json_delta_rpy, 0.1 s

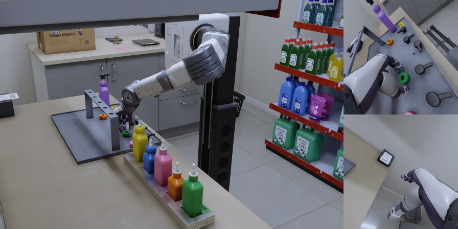R 492 -434 325, 0 0 -100, 100 0 0, 96, tips 15 -12 123, 21 106 124, 4 106 125, -13 107 122, -28 104 102. L 400 134 30, 0 0 -100, -17 99 0, 42, tips 15 -18 124, 24 -75 125, 7 -75 125, -10 -40 66, -21 -39 60. Base. Camera 792 1346 640, -40 -83 -39, -90 43 1

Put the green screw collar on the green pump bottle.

{"left": {"position": {"x": -0.2, "y": 0.3, "z": -0.7}}}
